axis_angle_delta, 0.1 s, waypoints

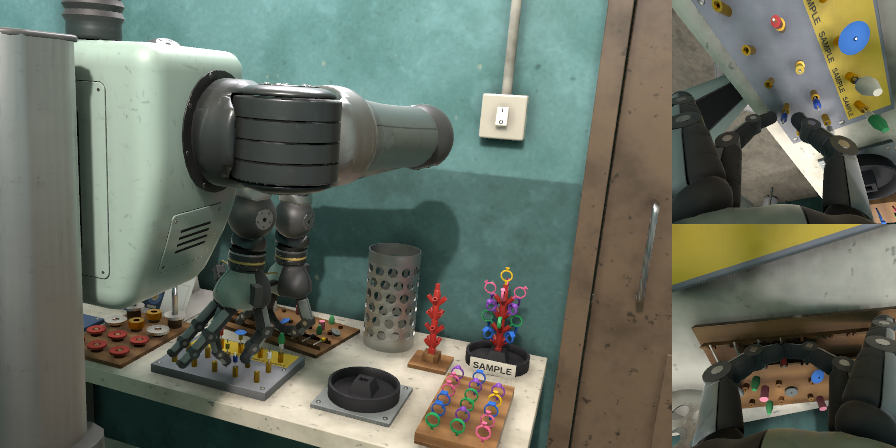R 516 -25 15, 1 5 -100, 17 98 5, 0, tips 0 -9 128, 23 96 135, 0 5 130, -23 98 133. L 312 -39 54, -8 5 -100, 82 -57 -10, 16, tips 0 17 145, 23 -98 133, 0 -16 146, -23 -99 132. Base. Camera -531 -540 500, 91 36 -22, 38 -92 5

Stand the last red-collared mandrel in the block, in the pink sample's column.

right position: 0.0 -0.1 -0.2; rotation: 0.09 0.77 0.63 0.7; gripper: 0.0; thumb: 0.0 0.2 -0.1; index: 0.0 0.1 -0.1; middle: 0.0 -0.5 -0.3; ring: 0.0 -0.4 0.3
left position: 0.1 -0.1 0.1; rotation: 0.84 -0.47 -0.25 0.3; gripper: 1.7; thumb: 0.0 0.0 0.0; index: 0.0 -0.4 -0.4; middle: 0.0 -0.1 0.0; ring: 0.0 -0.4 -0.3
base: 0.0 0.1 0.0
